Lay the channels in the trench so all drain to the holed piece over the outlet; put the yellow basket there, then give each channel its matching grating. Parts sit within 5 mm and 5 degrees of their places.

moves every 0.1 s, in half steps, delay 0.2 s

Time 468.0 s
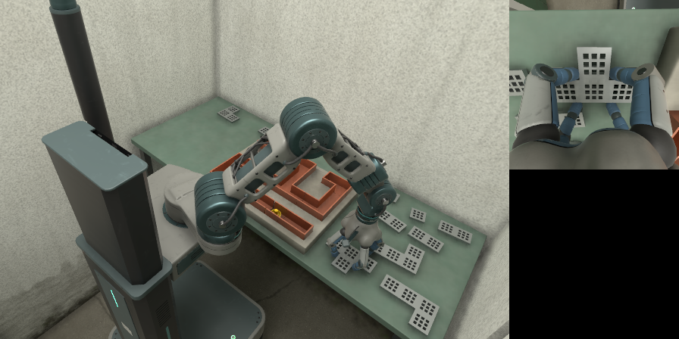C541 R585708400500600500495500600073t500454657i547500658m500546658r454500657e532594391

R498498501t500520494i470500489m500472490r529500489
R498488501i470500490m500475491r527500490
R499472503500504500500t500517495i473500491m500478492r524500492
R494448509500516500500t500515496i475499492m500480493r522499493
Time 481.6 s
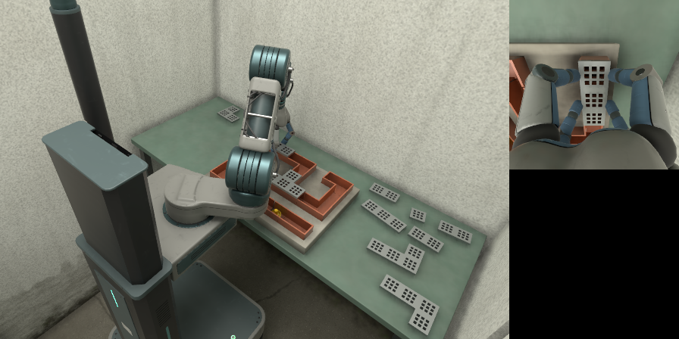C541 R530694514500600500600500506068t500457657i544500657m500543657r456500657e516592454

Ri486498496m501487497r513498497
Rt500509498i485498496m501486497r514498497
Rt500510498i483497496m501485496r515497496
Ri483497496m501485496r516497496
Rt500505499i491499498m501492498r508499498
Rt500499500i500500499m500501500r499500500
Rt500498500i502500500m500502500r498500500
Rt500496500i504500500m500504500r496500500
Rt500494500i506500500m500506500r494500500
Rt500493500i507500500m500507500r493500500
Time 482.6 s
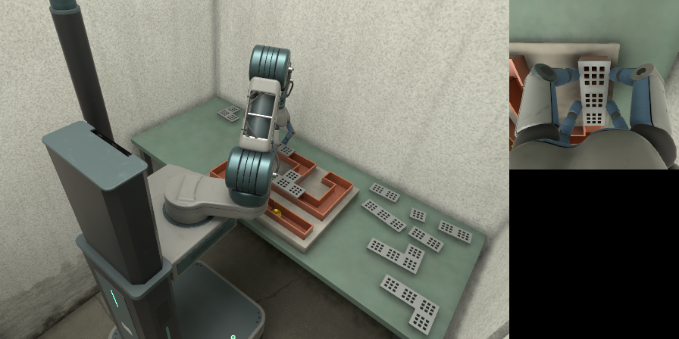C541 R530694514500600500600500507074t500454657i547500657m500546657r454500657e516592454

Ri504500500m500504500r496500500
Rt500498501r498500501
R500494500
R500482500e499502491
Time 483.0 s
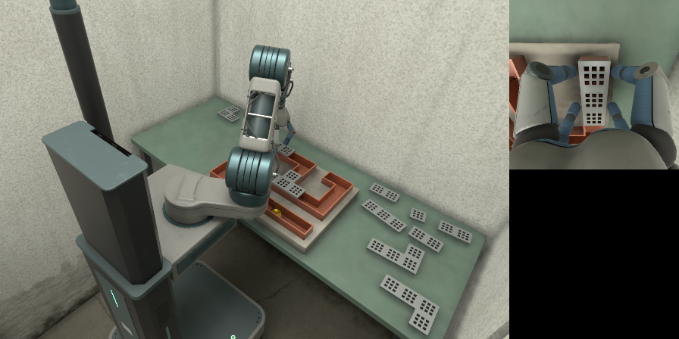C541 R530694514500600500600500507086t500447657i552500657m500552657r448500657e516592454

R498472504
R493470507500502500500
R481478526t500499500i501500501m500502501r499500500
R466490551500502500500
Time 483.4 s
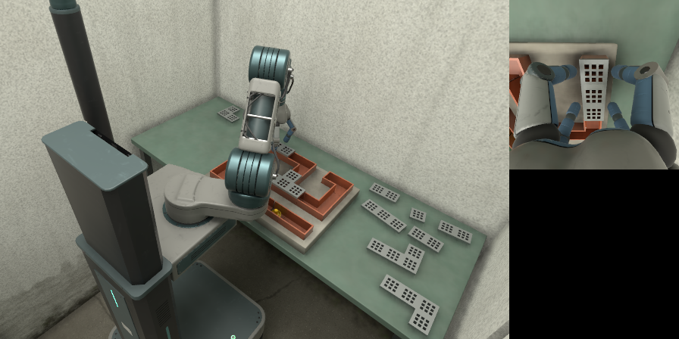C541 R530690515500600501600499507085t500448658i552500657m500552657r448500658e515591452

R450498573i501500500m500501500
R438500588500502500500
R432500594
R432500597500502500500
